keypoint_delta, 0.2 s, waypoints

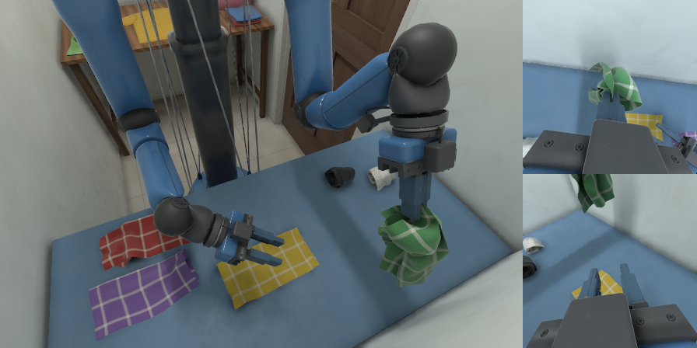R 43 538 201, 90 42 -14, -16 0 -99, 33. L 250 350 202, 19 83 -53, -93 -1 -36, 2. Base. Camera 1444, 2 79 61, 100 -2 0

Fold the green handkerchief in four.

R500500506503498496500498496 L497500500505498498496499497 B500500500
